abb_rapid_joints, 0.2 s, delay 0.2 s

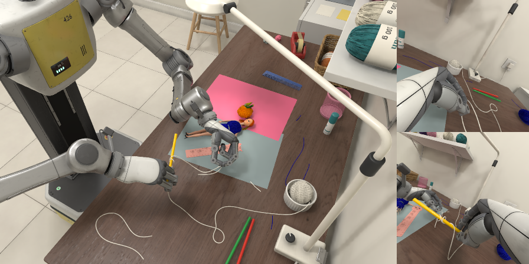R joints 46 72 -62 128 21 -40 82, 620 -186 127, 24 34 -91, 92 23 33, 3, tips 17 41 134, 25 60 135, 6 61 135, -11 56 132. L joints 37 23 -48 98 4 -47 114, 721 -38 71, 29 -81 -50, -94 -34 0, 0, tips 19 -46 122, 20 -56 122, 7 -48 68, -11 -47 60. Torso joints 607. Camera 904 -530 833, -31 58 -76, 88 48 0
T_ROB_R: MoveAbsJ [46.0,72.2,-62.5,128.1,21.1,-40.3,82.1], vmax, fine, tool0;
T_ROB_R: g_MoveTo 3.1;
T_ROB_R: Set_thumb [17.0,41.1,134.1];
T_ROB_R: Set_index [24.7,60.1,135.2];
T_ROB_R: Set_middle [6.4,60.6,135.1];
T_ROB_R: Set_ring [-11.4,55.6,131.7];
T_ROB_L: MoveAbsJ [37.1,23.0,-47.9,98.0,3.6,-46.6,114.1], vmax, fine, tool0;
T_ROB_L: g_MoveTo 0.0;
T_ROB_L: Set_thumb [19.0,-46.4,121.6];
T_ROB_L: Set_index [19.8,-56.0,122.2];
T_ROB_L: Set_middle [7.2,-48.3,67.6];
T_ROB_L: Set_ring [-10.7,-47.0,60.0];
Set_torso [606.6];

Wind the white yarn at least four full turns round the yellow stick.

T_ROB_R: MoveAbsJ [46.1,72.2,-62.5,128.0,21.1,-40.3,82.0], vmax, fine, tool0;
T_ROB_R: g_MoveTo 0.0;
T_ROB_R: Set_thumb [12.0,55.1,129.1];
T_ROB_R: Set_index [23.7,51.6,132.2];
T_ROB_R: Set_middle [6.2,54.8,132.4];
T_ROB_L: MoveAbsJ [26.8,22.6,-50.8,112.3,-6.3,-54.5,116.0], vmax, fine, tool0;
T_ROB_L: Set_thumb [22.0,-69.1,109.3];
T_ROB_L: Set_index [24.6,-35.4,108.2];
T_ROB_L: Set_middle [7.2,-48.3,68.0];
T_ROB_L: Set_ring [-10.7,-46.4,60.1];
